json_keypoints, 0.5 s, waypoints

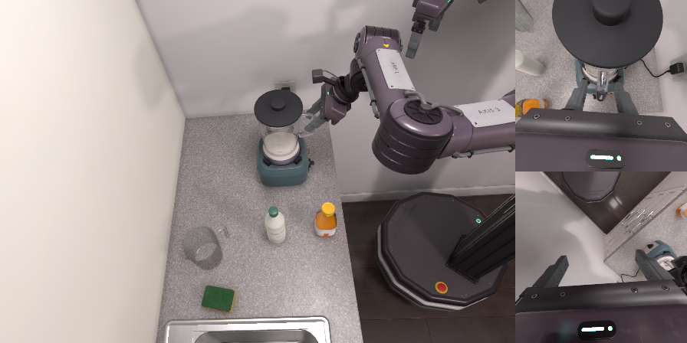R 370 65 409, 0 0 -100, 0 100 0, 110. L 517 316 249, 48 30 -83, 53 -85 0, 43. Camera 183 831 977, 40 -35 -85, -76 -64 -10
{"right": {"points": [370.4, 65.5, 529.3, 370.2, 0.0, 409.6, 370.0, 130.0, 409.0]}, "left": {"points": [459.9, 280.0, 348.0, 534.1, 289.0, 248.9, 500.4, 342.7, 248.7]}}

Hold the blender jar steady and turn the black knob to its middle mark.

{"right": {"points": [370.3, 65.0, 529.6, 369.9, -0.5, 409.9, 369.8, 129.5, 409.4]}, "left": {"points": [414.5, 261.0, 367.9, 505.1, 270.0, 283.6, 476.1, 326.5, 282.4]}}
